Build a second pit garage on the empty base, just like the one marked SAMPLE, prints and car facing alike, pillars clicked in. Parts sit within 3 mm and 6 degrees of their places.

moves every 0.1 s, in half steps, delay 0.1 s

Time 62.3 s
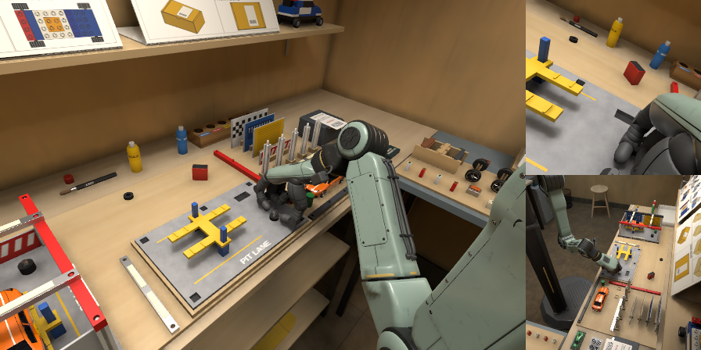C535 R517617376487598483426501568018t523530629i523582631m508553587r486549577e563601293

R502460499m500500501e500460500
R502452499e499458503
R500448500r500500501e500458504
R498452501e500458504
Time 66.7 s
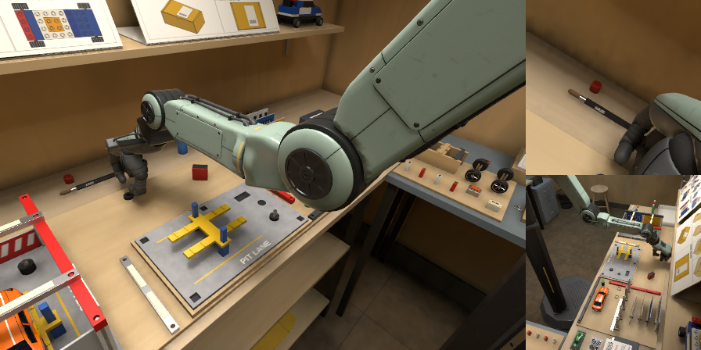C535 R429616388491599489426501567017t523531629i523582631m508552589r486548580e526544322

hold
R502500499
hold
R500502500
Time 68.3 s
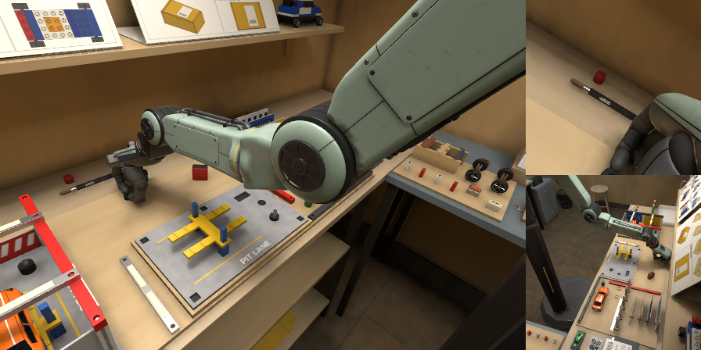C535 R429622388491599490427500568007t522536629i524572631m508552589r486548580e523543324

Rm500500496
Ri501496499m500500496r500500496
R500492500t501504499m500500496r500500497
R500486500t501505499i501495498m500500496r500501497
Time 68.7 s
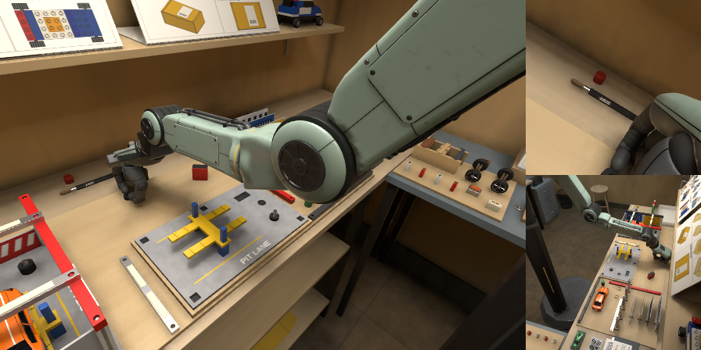C535 R429622388491599490427500568006t522537628i524571631m508552585r487549575e523543324

R500488500t501506498i501494497m500500496r500501497
hold
Rt500507497i501493497m500500497r500501497
Rt500506498i500494498m500500497r500501497
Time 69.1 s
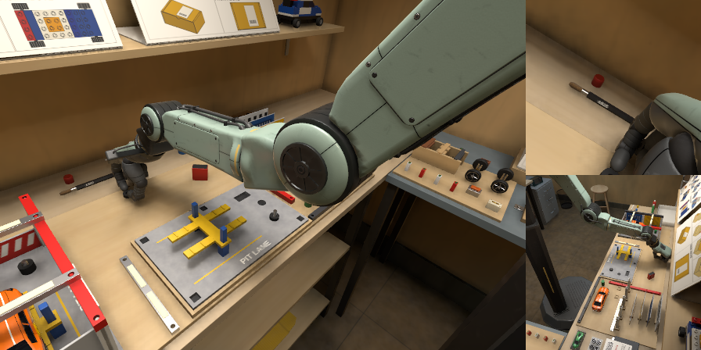C535 R429620388491599490427500568005t523537629i524571631m508553581r486550572e524543323

R500496500t500504499i500496499m500501498
R508482498
R521466497i501496498m500500501r500500501
R550462494t501504498
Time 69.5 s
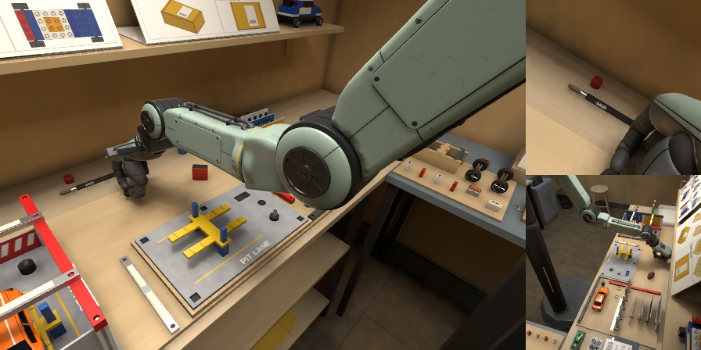C535 R430617388491599490427500568006t522537629i524571631m508553578r486550569e525544323

R577466489497500499500t501505498
R593476486t501506497i501495497m500501499r500501499
R599484485496498497500i501494497m500501498r500501498
R604492485t501507497
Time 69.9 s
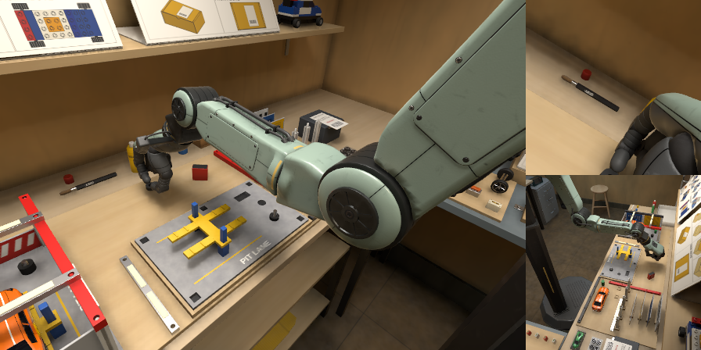C535 R447610386491599490427500568006t523537629i524571631m508553578r486551570e537551315

R604492485496500497500t501508496i501493496m500500498r500500498
R604492485
R604492485498500496500
R604492485
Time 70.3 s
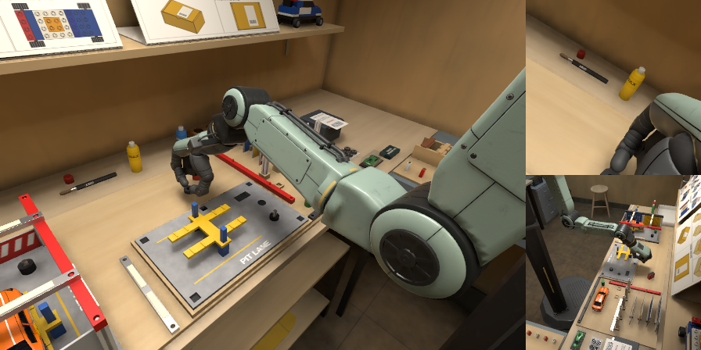C535 R470608383492599489427502568006t523537629i524571631m508554576r486551568e552555305

R604492485496498497500
R604492485496498495500
R604492485
R604492485496500497500
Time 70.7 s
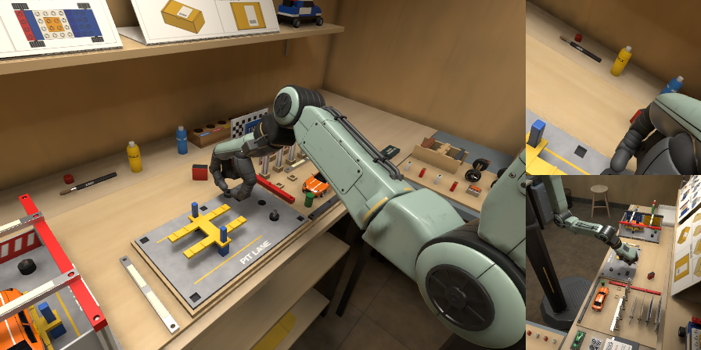C535 R493606379493599487426504567006t523537629i524571631m508554576r486551567e561557295

R602496486
R589506486498500496500
R568516489
R538524495
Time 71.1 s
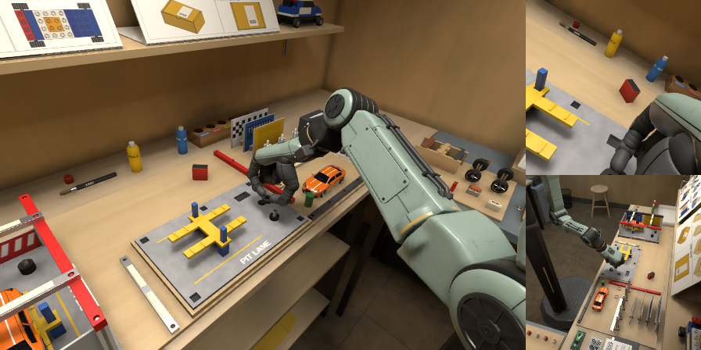C535 R514606376494599486426505567006t523537629i524571631m508554576r486551567e565557285

R515528499
R503518501t500507498i501494497
R500506500499500498500t500504498i501496498
Rm500500501r500500501
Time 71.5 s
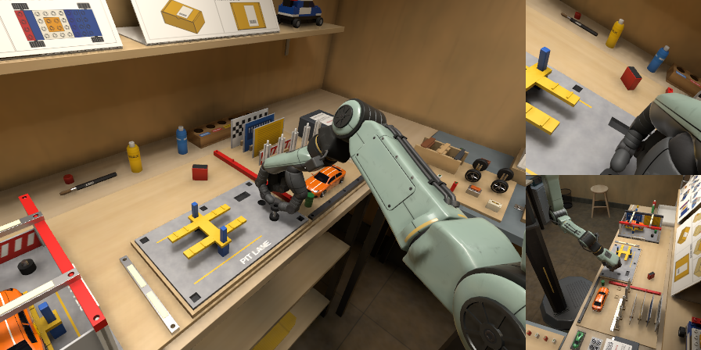C535 R517610376495599486426506567006t522537629i524571631m508554576r486551567e565557284

Rm500500502r500500502
Rm500500503r500499503
R500502500497500499500
R499504498495500498500
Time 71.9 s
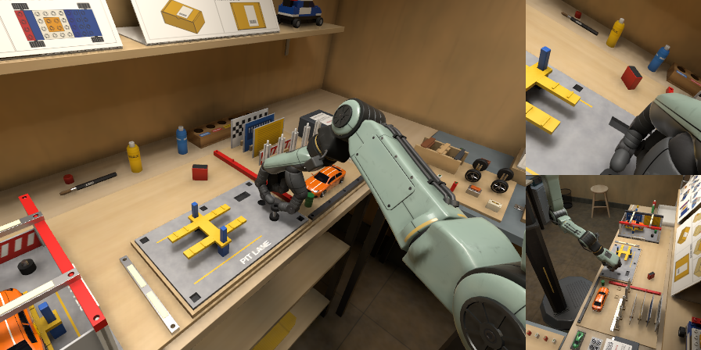C535 R517611376495599485426506567006t522537629i524571631m508554578r486551570e565557284

R498508501
R500510500
R500510500
R500512500
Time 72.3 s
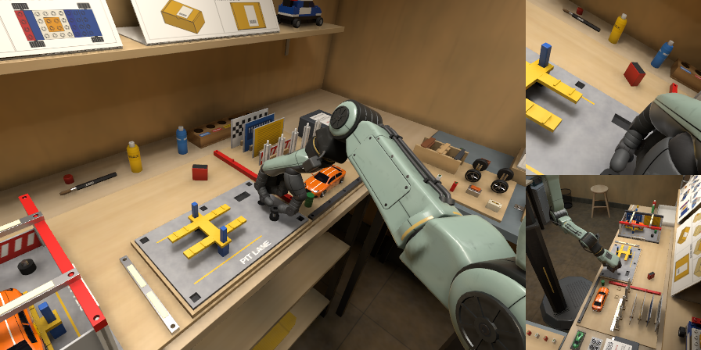C535 R517612376496598483426508567006t522537629i524571631m508554579r486550570e565557285

R500512500
R500510500
R500510500
R500510500
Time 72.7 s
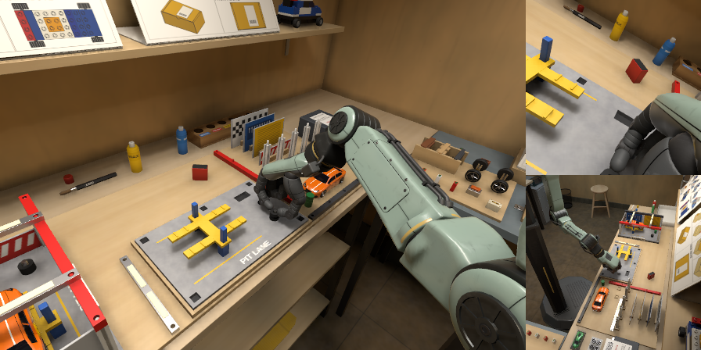C535 R517615376496599483426508567006t522537629i524571631m508554579r486550570e565557285

R500506500
hold
Rt501505498
Rt501506498i501495498m500500499r500500499
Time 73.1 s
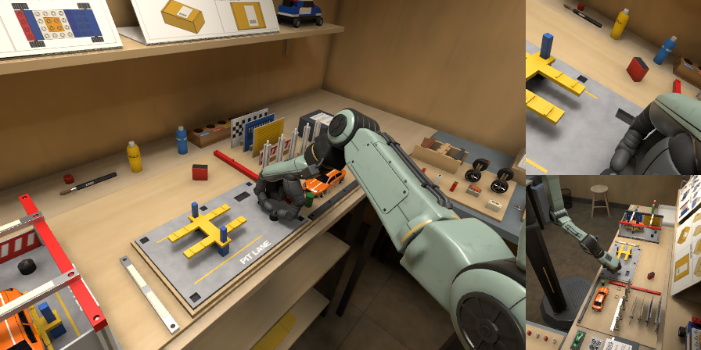C535 R517616376496599483426508567006t522537629i524571631m508554579r486550570e565557285

Rt501505498i501496498
Rt500502499i500499499
R500500500t499500500i500501500m500500501r500500501
Rt500499500m500500501r500500501
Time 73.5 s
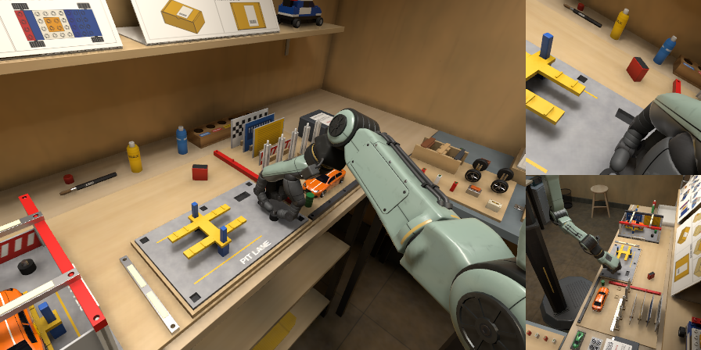C535 R517616376496599483426508567006t523537629i525571631m508554578r486550570e565557285

Rt500498500i500501500
Rt500498500i499502500
Rt500497500i499505500m500499503r500499502
Rt500495500i499508500m500499506r500499505
Rt500494501i499509500m500500507r500499506
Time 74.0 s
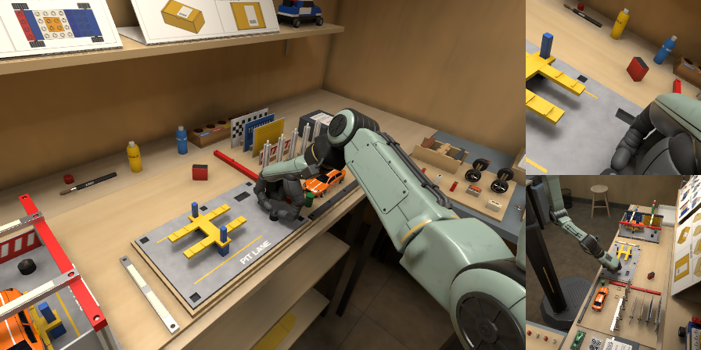C535 R517616376496599483426508567010t522534629i524573631m508553580r486550571e565557285

R500494500t500497500m500500506r500499506
R500482500t500500499m500500504r500499504
R500468500m500500503
R500458500r500500501
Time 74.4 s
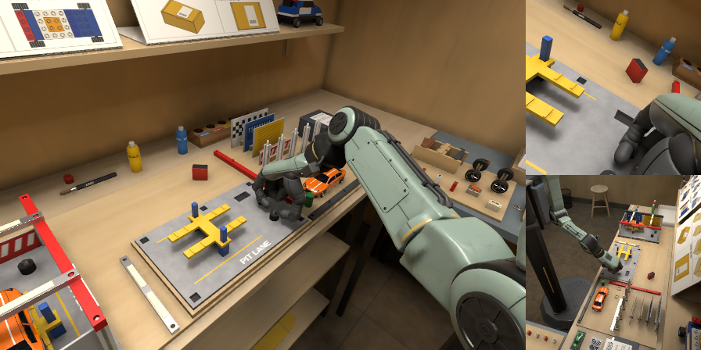C535 R517614376496599483426508567019t522529629i523582631m508553588r487548578e565557285

R500458500r500500501
R500466500
R500476500
hold
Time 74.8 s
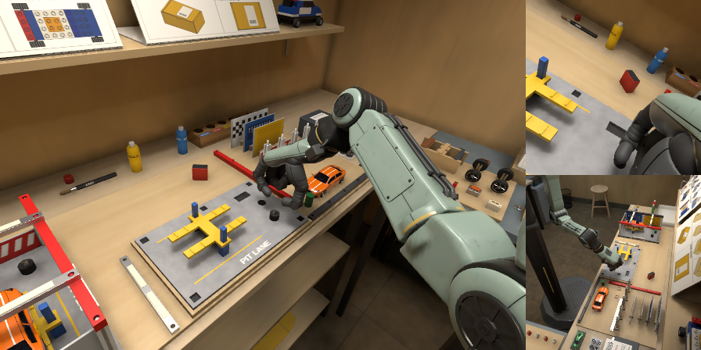C535 R517605376496599484426508567018t522530628i523582631m508553589r487548579e565557285

hold
R500500500
hold
Rt500500501i500501501
Rt500495508i500507510m499500510
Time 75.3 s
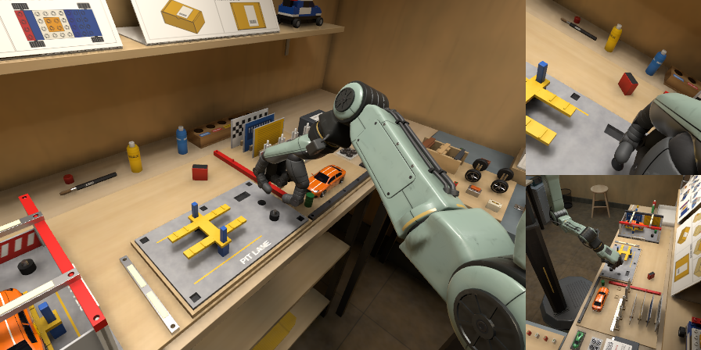C535 R517604376496599483426508567018t522530628i523582631m508553589r487548580e565557286

Rt500481518i501523518m498508532
Rt501470519i503535516m498538553
Rt501464511i505533507m500566548
Rt498476502i507518501m502556526
